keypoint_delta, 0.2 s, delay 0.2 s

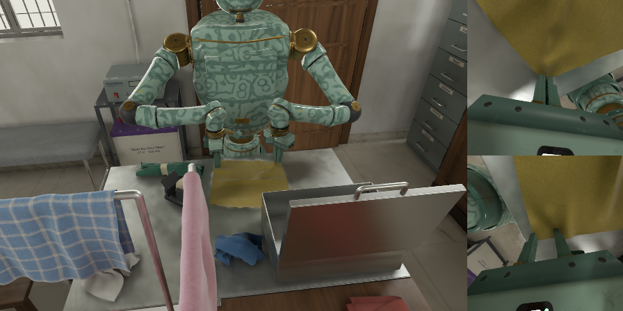R -86 753 991, 0 100 0, 3 0 -100, 33. L 148 751 997, 1 100 0, -74 1 67, 2. Base. Camera 769, -2 59 81, 100 3 0

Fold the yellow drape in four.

R500504500500501496500501505 L500500500497500503503500497 B500500500
